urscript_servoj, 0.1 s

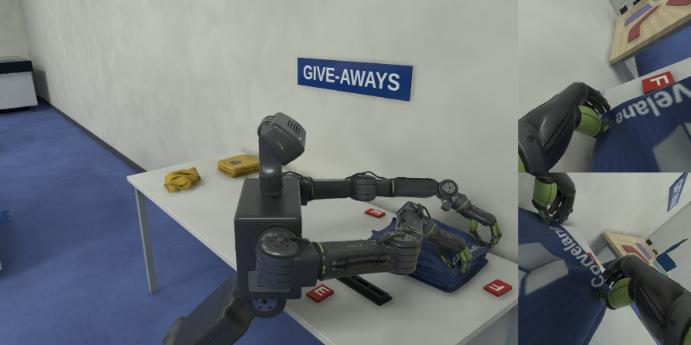R joints 83 -16 -93 57 34 -88 95, 589 130 81, 23 -7 -97, 92 -30 24, 12, tips 16 36 123, 21 63 125, 4 63 125, -13 63 122, -28 65 109. L joints 80 27 -74 29 110 -46 -45, 741 270 81, 21 -14 -97, -83 50 -25, 12, tips 15 -35 123, 21 -62 125, 4 -62 125, -13 -63 122, -28 -64 109. Torso joints 348. Base. Camera 68 -1061 828, -7 94 -34, 100 6 -3
servoj([1.4564, -0.2727, -1.6224, 0.9983, 0.5984, -1.5346, 1.6527]) # right
rq_move(224) # right
set_thumb([0.016, 0.036, 0.123]) # right
set_index([0.021, 0.063, 0.125]) # right
set_middle([0.004, 0.063, 0.125]) # right
set_ring([-0.013, 0.063, 0.122]) # right
set_little([-0.028, 0.065, 0.109]) # right
servoj([1.4003, 0.4739, -1.2978, 0.5066, 1.9201, -0.8021, -0.7839]) # left
rq_move(223) # left
set_thumb([0.015, -0.035, 0.123]) # left
set_index([0.021, -0.062, 0.125]) # left
set_middle([0.004, -0.062, 0.125]) # left
set_ring([-0.013, -0.063, 0.122]) # left
set_little([-0.028, -0.064, 0.109]) # left
set_torso([0.348])
set_base([0.000, 0.000, 0.0000])

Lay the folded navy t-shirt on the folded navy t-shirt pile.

servoj([1.4506, -0.2742, -1.6261, 0.9858, 0.5979, -1.5258, 1.6486]) # right
rq_move(171) # right
set_thumb([0.014, 0.019, 0.125]) # right
set_index([0.021, 0.067, 0.125]) # right
set_middle([0.004, 0.066, 0.125]) # right
set_ring([-0.013, 0.066, 0.122]) # right
set_little([-0.028, 0.069, 0.109]) # right
servoj([1.3961, 0.4561, -1.2892, 0.4735, 1.9264, -0.8066, -0.8067]) # left
rq_move(174) # left
set_thumb([0.016, -0.019, 0.125]) # left
set_index([0.021, -0.066, 0.125]) # left
set_middle([0.004, -0.066, 0.125]) # left
set_ring([-0.013, -0.067, 0.122]) # left
set_little([-0.028, -0.069, 0.109]) # left
set_base([0.000, 0.000, 0.0006])
